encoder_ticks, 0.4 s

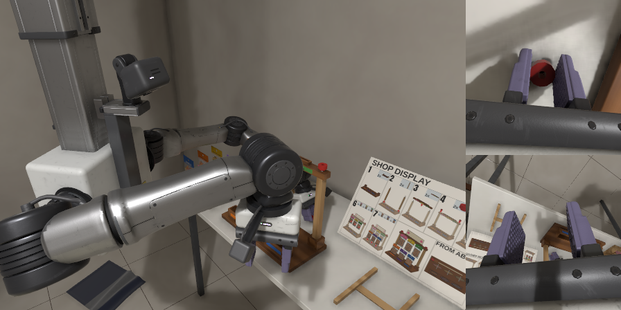R joints 131 40 -114 78 -61 100 124, 559 -300 409, 0 0 -100, -100 1 0, 48. L joints 83 55 -103 83 93 -47 -13, 618 358 22, 33 -26 -91, -63 -78 0, 27. Torso joints 187. Camera 625 -714 801, -25 86 -44, 97 26 -4
3534,2505,746,2938,1350,3185,3463,48,2988,2673,880,2992,3110,1517,1901,27,187

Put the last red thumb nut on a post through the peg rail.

3533,2505,746,2937,1350,3185,3463,48,3034,2687,895,3019,3114,1446,1919,14,187
